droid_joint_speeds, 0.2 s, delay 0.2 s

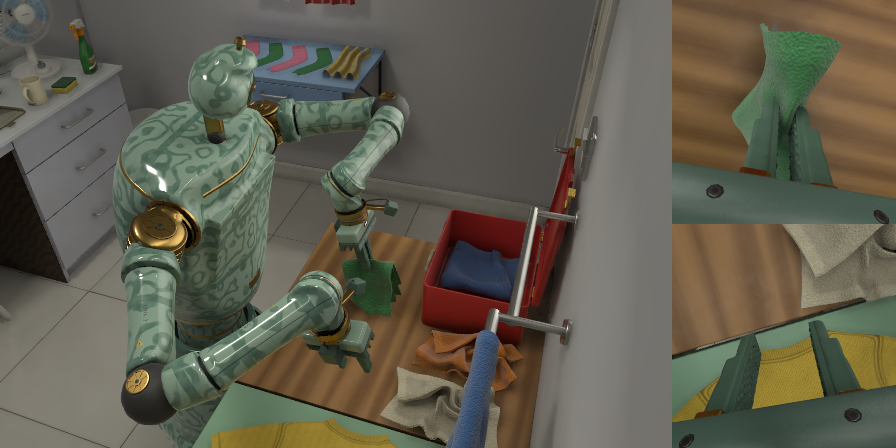R joints 80 63 -52 115 -128 109 -75, 511 -275 152, 21 25 -95, 98 -6 20, 39. L joints 112 18 -94 118 -131 105 66, 442 21 127, 24 -1 -97, -2 -100 1, 10. Torso joints 212. Base. Camera 752 -948 1026, -29 74 -61, 94 34 -4

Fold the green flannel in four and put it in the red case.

[0.00, 0.00, 0.00, 0.00, 0.00, 0.00, 0.00, 0.64, -0.05, 0.20, -0.06, 0.15, -0.07, -0.06, -0.02, 0.95, 0.000, 0.000, 0.000, 0.00]
